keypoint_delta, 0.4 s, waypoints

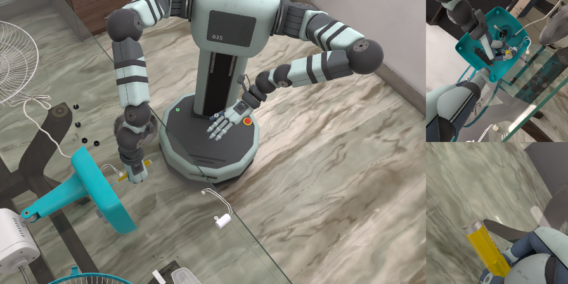R -136 1077 514, -38 86 34, 51 50 -70, 0, tips 14 36 103, 15 42 104, 5 39 52, -9 36 47. L 148 1032 659, -21 96 -20, 69 29 66, 24, tips 47 -87 62, 23 -122 80, 4 -126 89, -15 -121 82. Camera 1133, 9 86 51, 99 -11 0

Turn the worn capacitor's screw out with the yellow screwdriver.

R477487524546534447548522443t503530482i505475484m500499500r500500500 L499500500503502502497499497t500500501i500500500m500497496r500500500
